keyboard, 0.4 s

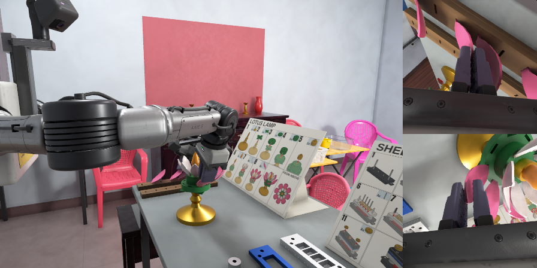R 14 234 672, -16 94 30, -35 -34 87, 12. L -85 333 1053, -31 81 -50, 79 51 33, 4. Base. Camera 1178, 0 17 98, 100 0 0

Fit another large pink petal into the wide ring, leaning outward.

R> a5 r32 s7 l1 L> d2 r23 s9 i2 q5 j1 x4
